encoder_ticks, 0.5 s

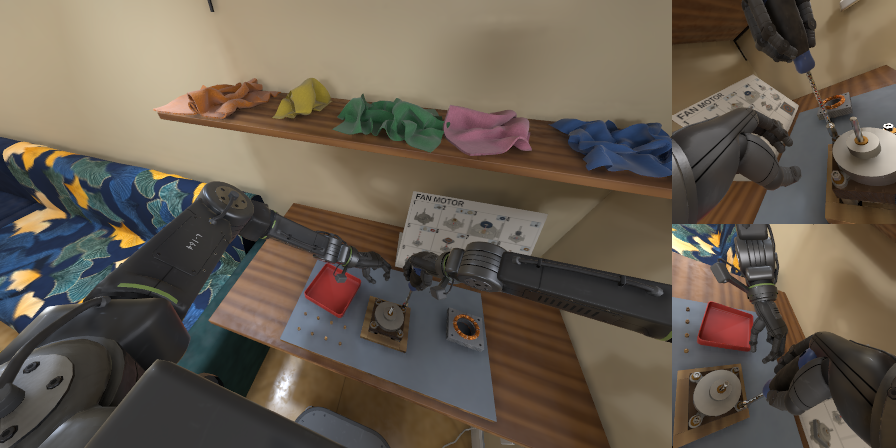R joints 87 42 -109 113 57 -40 42, 476 -62 244, -5 2 -100, 71 70 -2, 20, tips 12 20 104, 19 52 104, 6 53 105, -9 36 47, -18 35 43. L joints 79 27 -129 79 43 18 51, 519 20 141, -3 -42 -91, -52 78 -35, 26, tips 12 -20 104, 20 -59 106, 5 -58 105, -8 -34 55, -18 -33 50. Torso joints 842. Base. Camera 129 26 754, 66 23 -71, 33 -94 0
3038,2531,807,3335,2699,1591,2525,20,12,20,104,19,52,104,6,53,105,-9,36,47,-18,35,43,2949,2360,581,2948,2542,2250,2634,26,12,-20,104,20,-59,106,5,-58,105,-8,-34,55,-18,-33,50,842,0,0,2048

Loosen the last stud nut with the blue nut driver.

2961,2446,933,3046,3392,1376,1309,5,13,32,101,19,50,104,5,45,102,-9,35,47,-18,35,43,2951,2359,580,2946,2542,2252,2636,26,12,-20,104,20,-59,105,5,-59,105,-8,-34,56,-18,-33,49,841,0,0,2048
